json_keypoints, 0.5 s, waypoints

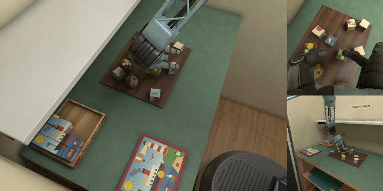R 793 -52 96, 30 -54 -79, -86 -50 2, 40, tips 0 -32 157, 30 122 160, 0 31 160, -30 123 159. Camera 482 459 738, 29 -45 -84, -83 -56 1
{"arm": {"points": [757.8, 13.2, 190.5, 819.0, -36.7, 95.3, 767.4, -66.9, 96.7], "thumb": [0.0, -32.4, 157.5], "index": [30.3, 121.8, 159.6], "middle": [0.0, 30.6, 160.4], "ring": [-30.3, 122.7, 158.8]}}

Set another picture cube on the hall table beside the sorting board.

{"arm": {"points": [749.9, -171.3, 185.8, 777.6, -240.3, 87.0, 717.9, -239.8, 88.0], "thumb": [0.0, -32.4, 156.9], "index": [30.3, 126.0, 155.4], "middle": [0.0, 30.7, 160.3], "ring": [-30.3, 125.5, 156.7]}}
